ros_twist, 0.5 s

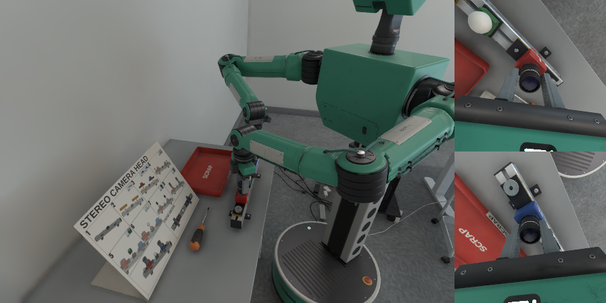R 384 -242 129, 0 0 -100, -40 92 0, 30. L 533 -94 127, 1 0 -100, 17 98 0, 38. Base. Camera 950 506 744, -43 -73 -54, -86 51 -1

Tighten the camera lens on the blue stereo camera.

right_twist: {linear: {x: 0.000, y: 0.000, z: -0.001}, angular: {x: 0.00, y: 0.00, z: -2.09}}
right_gripper: {position: 0.000}
left_twist: {linear: {x: 0.000, y: -0.001, z: 0.001}, angular: {x: -0.01, y: 0.01, z: 2.08}}
left_gripper: {position: 0.038}
cmd_vel: {linear: {x: 0.000, y: 0.000}, angular: {z: 0.000}}
